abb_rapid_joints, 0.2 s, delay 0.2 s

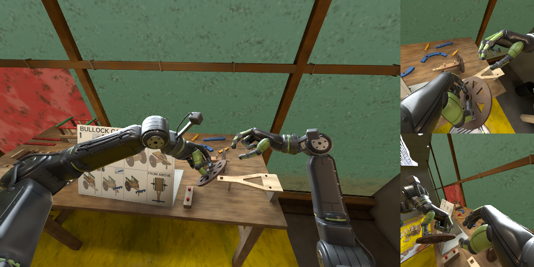R joints 36 20 -3 97 91 -83 8, 482 -92 248, -29 80 -53, 78 52 34, 28, tips 15 25 125, 24 68 125, 6 68 125, -10 40 67, -21 40 60. L joints 75 39 -68 117 79 -69 86, 414 -1 209, -37 -59 -72, -92 14 36, 10, tips 18 -29 107, 19 -63 109, 6 -45 63, -10 -43 56, -22 -42 50. Torso joints 396. Base. Camera 109 7 582, 81 7 -58, 8 -100 0
T_ROB_R: MoveAbsJ [36.1,20.0,-3.3,96.9,90.7,-82.7,7.6], vmax, fine, tool0;
T_ROB_R: g_MoveTo 28.2;
T_ROB_R: Set_thumb [15.0,24.9,124.6];
T_ROB_R: Set_index [23.5,67.9,125.4];
T_ROB_R: Set_middle [6.4,68.3,125.2];
T_ROB_R: Set_ring [-10.0,40.1,66.5];
T_ROB_R: Set_little [-21.4,39.6,59.6];
T_ROB_L: MoveAbsJ [75.5,39.4,-67.9,116.7,78.8,-69.0,86.2], vmax, fine, tool0;
T_ROB_L: g_MoveTo 9.8;
T_ROB_L: Set_thumb [18.1,-29.5,106.9];
T_ROB_L: Set_index [18.6,-63.2,108.6];
T_ROB_L: Set_middle [6.3,-45.4,62.9];
T_ROB_L: Set_ring [-9.8,-43.1,55.9];
T_ROB_L: Set_little [-21.8,-42.0,50.4];
Set_torso [395.7];
Set_base [0.0,0.0,0.0];

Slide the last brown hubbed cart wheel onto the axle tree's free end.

T_ROB_R: MoveAbsJ [36.5,19.6,-2.1,100.5,94.8,-84.7,-5.1], vmax, fine, tool0;
T_ROB_R: g_MoveTo 28.3;
T_ROB_R: Set_thumb [15.1,25.0,124.6];
T_ROB_R: Set_index [23.5,67.2,125.4];
T_ROB_R: Set_middle [6.4,67.8,125.4];
T_ROB_R: Set_ring [-10.0,40.9,66.1];
T_ROB_R: Set_little [-21.2,39.6,59.2];
T_ROB_L: g_MoveTo 0.0;
T_ROB_L: Set_thumb [19.3,-41.5,100.9];
T_ROB_L: Set_index [19.9,-50.5,101.5];
T_ROB_L: Set_middle [6.3,-45.5,62.9];
T_ROB_L: Set_ring [-10.0,-42.5,55.6];
T_ROB_L: Set_little [-21.5,-42.0,50.3];
Set_base [0.0,0.1,0.0];
